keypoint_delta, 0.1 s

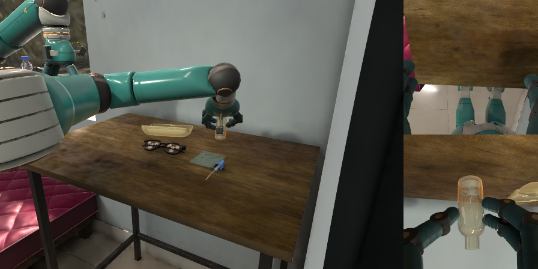R 65 244 786, 5 67 74, -100 -1 8, 27, tips 0 -22 145, 12 21 146, -12 21 146. L -363 163 732, 0 100 0, 89 0 -45, 126, tips 0 75 145, 12 -74 147, -12 -74 147. Camera 323, 1 34 94, 100 -3 0

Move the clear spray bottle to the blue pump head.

R494519500469493510498494501t500509497i500494498m500493498 L500500500
